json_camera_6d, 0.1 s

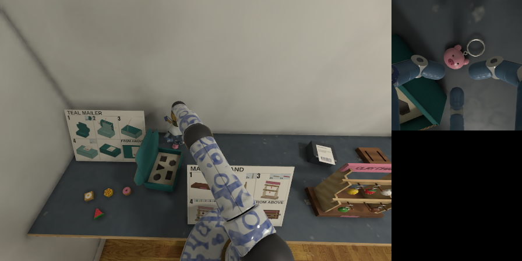R -121 60 1001, -16 67 73, 94 -12 32, 30, tips 0 -23 133, 21 12 133, -20 11 133. Base. Head 2 48. Camera 1606, 0 -67 -74
{"arm": {"position": [-0.121, 0.060, 1.001], "rotation": [-0.301, -0.735, 0.608, 0.941, -0.124, 0.316], "gripper": 0.030, "thumb": [0.000, -0.023, 0.133], "index": [0.021, 0.012, 0.133], "middle": [-0.020, 0.011, 0.133]}, "base": [0.000, 0.000, 0.000], "head": [0.035, 0.839]}

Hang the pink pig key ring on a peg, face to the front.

{"arm": {"position": [-0.126, 0.071, 1.006], "rotation": [-0.301, -0.691, 0.657, 0.941, -0.102, 0.323], "gripper": 0.024, "thumb": [0.000, -0.020, 0.133], "index": [0.016, 0.009, 0.133], "middle": [-0.016, 0.009, 0.133]}, "base": [0.000, 0.000, 0.000], "head": [0.035, 0.839]}
